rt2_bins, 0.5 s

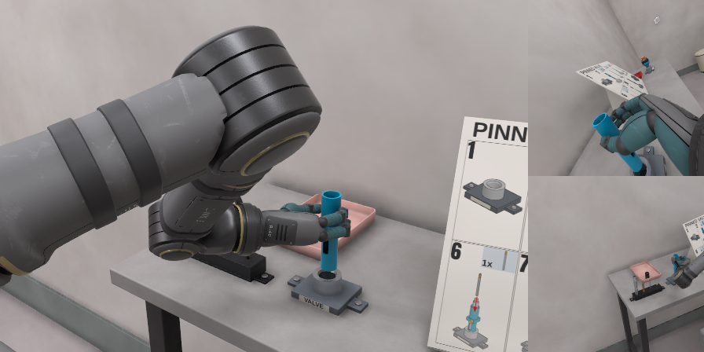R 582 -19 937, 98 1 -19, 0 -100 -3, 22, tips 13 21 104, 20 56 105, 6 56 105. Base. Camera -23 -360 1284, 74 55 -39, 59 -80 -1

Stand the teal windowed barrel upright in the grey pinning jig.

0 127 129 123 130 126 130 231 128 128 128 128 128 128 128 128 128 128 128 128
